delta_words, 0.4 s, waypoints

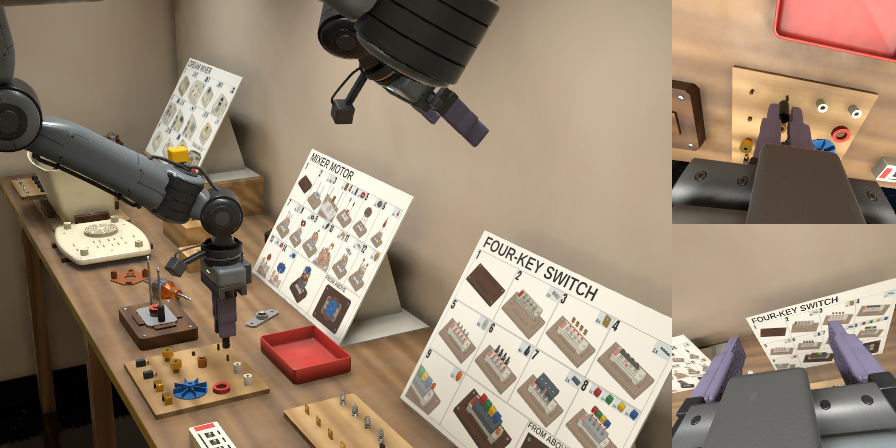R 153 239 1172, 66 65 37, 42 9 -90, 94. L -191 648 1428, 0 100 1, 45 1 -89, 12. Base. Camera 720, 0 31 95, 100 0 0

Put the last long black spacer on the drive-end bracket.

R right 0 L left 81 up 86 away 89 tipaway 0 close 12 B500500500
